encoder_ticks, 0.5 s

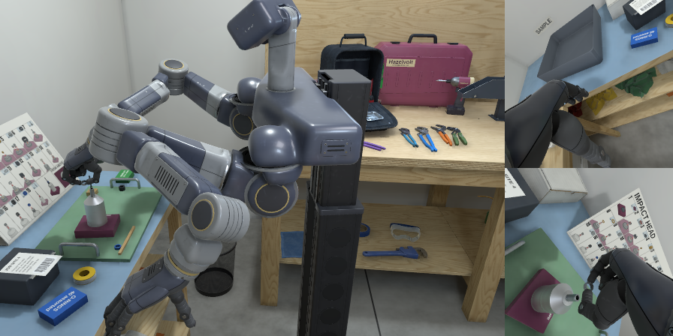R joints 32 107 -98 95 65 -76 62, 563 -151 165, 2 -29 -96, 100 4 1, 4, tips 18 33 106, 19 60 108, 6 44 65, -10 41 57, -22 42 52. L joints -1 110 84 125 -79 -104 -122, 295 407 182, 0 0 -100, -100 0 0, 96, tips 15 12 123, 21 -106 124, 4 -106 125, -13 -107 122, -28 -104 102. Torso joints 560. Base. Camera 180 924 699, -8 -90 -42, -100 9 1
2408,3264,931,3124,2786,1186,2749,4,18,33,106,19,60,108,6,44,65,-10,41,57,-22,42,52,2040,3304,3004,3471,1147,867,657,96,15,12,123,21,-106,124,4,-106,125,-13,-107,122,-28,-104,102,560,0,0,2048

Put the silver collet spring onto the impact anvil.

2446,3230,948,3191,2736,1200,2693,0,18,35,105,19,56,106,6,44,65,-11,42,57,-21,41,52,2039,3304,3005,3471,1147,867,657,96,15,12,123,21,-106,124,4,-106,125,-13,-107,122,-28,-104,102,561,0,0,2048
